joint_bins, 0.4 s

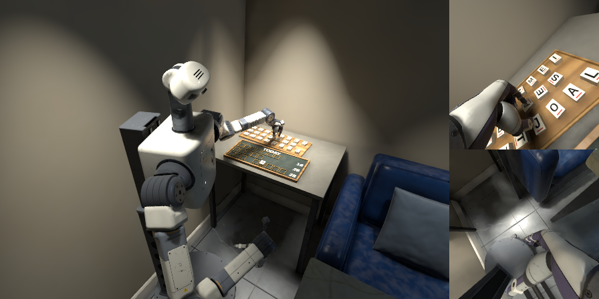R joints 15 29 -52 109 51 -84 54, 285 -30 722, -74 26 -62, 68 25 -69, 96, tips 15 -12 123, 21 106 124, 4 106 125, -13 107 122, -28 104 102. L joints -8 53 39 63 36 -58 15, 348 824 820, 1 2 -100, -54 -84 -2, 20, tips 15 -22 124, 15 -72 125, 7 -43 74, -10 -40 66, -22 -39 60. Torso joints 693. Base. Camera 371 -681 1672, -21 81 -54, 97 24 -2

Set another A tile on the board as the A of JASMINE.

128 128 128 128 128 128 128 255 128 128 128 128 128 128 128 128 128 128 128 128 128 128 128 169 131 100 89 88 132 177 53 128 128 128 128 128 128 128 128 128 128 128 128 128 128 128 128 128 128 128
